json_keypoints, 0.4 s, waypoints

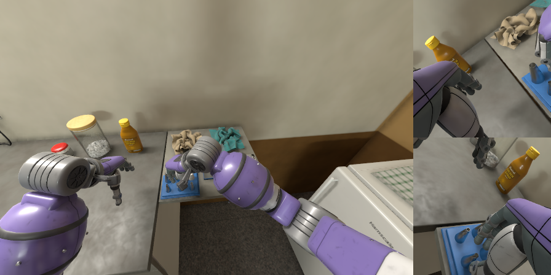R 422 58 967, 1 0 -100, 68 73 0, 25, tips 15 27 124, 24 67 125, 6 67 126, -10 40 66. L 401 220 1015, 0 -1 -100, -100 0 0, 96, tips 15 12 123, 21 -106 124, 4 -106 125, -13 -107 122. Base. Head -6 40. Camera 105 -9 1431, 76 -8 -64, -10 -100 0
{"right": {"points": [421.4, 57.6, 1086.7, 406.7, 41.1, 966.6, 437.6, 74.0, 966.8], "thumb": [14.7, 26.6, 124.5], "index": [23.7, 66.5, 125.4], "middle": [6.2, 66.8, 125.6], "ring": [-9.9, 40.1, 65.8]}, "left": {"points": [400.1, 220.7, 1134.6, 342.6, 219.9, 1014.4, 458.6, 219.7, 1014.9], "thumb": [15.0, 12.0, 123.1], "index": [21.1, -105.7, 124.2], "middle": [4.0, -106.2, 125.3], "ring": [-12.5, -106.9, 121.5]}, "base": [0.0, 0.0, 0.000], "head": [-0.100, 0.701]}

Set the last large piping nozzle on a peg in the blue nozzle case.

{"right": {"points": [433.4, 17.5, 1123.1, 413.6, 2.1, 1003.2, 452.9, 32.8, 1003.1], "thumb": [14.6, 24.1, 124.5], "index": [23.7, 69.4, 125.4], "middle": [6.3, 69.7, 125.6], "ring": [-9.9, 40.1, 65.9]}, "left": {"points": [400.1, 220.8, 1134.7, 342.6, 220.0, 1014.4, 458.6, 219.8, 1014.9]}, "base": [-0.1, 0.1, 0.000], "head": [-0.102, 0.703]}
